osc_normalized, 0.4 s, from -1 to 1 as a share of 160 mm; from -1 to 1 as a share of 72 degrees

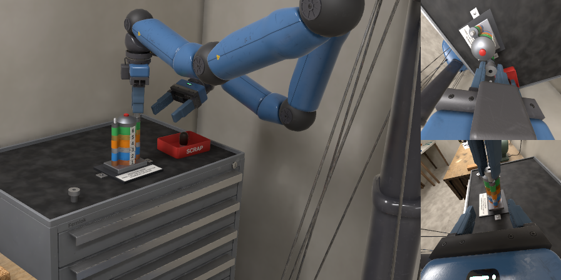R 510 -270 140, 47 78 -42, 86 -51 0, 72. L 568 -192 172, 0 0 -100, 39 -92 0, 25. Base. Camera 46 1407 705, 18 -92 -35, -97 -22 6

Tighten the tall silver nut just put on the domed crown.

[0.000, 0.000, 0.000, 0.000, 0.000, 0.000, -0.54, -0.001, -0.002, 0.000, 0.000, 0.000, -0.717, 0.65, 0.000, 0.000, 0.000]
